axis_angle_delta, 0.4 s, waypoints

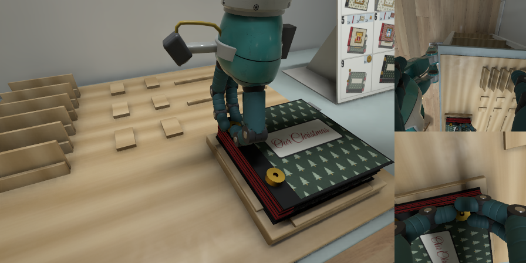R 352 -151 67, 1 0 -100, 98 -17 1, 5, tips 0 -13 130, 12 2 129, -12 15 131. L 289 343 354, 1 0 -100, 100 0 1, 126, tips 0 75 145, 12 -74 147, -12 -74 147. Base. Head -22 42. Camera 186 -31 245, 69 -28 -67, -37 -93 0

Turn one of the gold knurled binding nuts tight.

right position: 0.0 -0.3 0.0; rotation: -0.01 0.04 -1.00 9.1; gripper: 0.0; thumb: 0.0 1.4 -0.9; index: 0.0 -0.3 -0.1; middle: 0.0 -1.7 -1.0
left position: 0.0 -0.1 0.0; rotation: 0.56 -0.83 0.02 0.2
base: 0.0 0.0 0.0
head: 0.1 -0.1
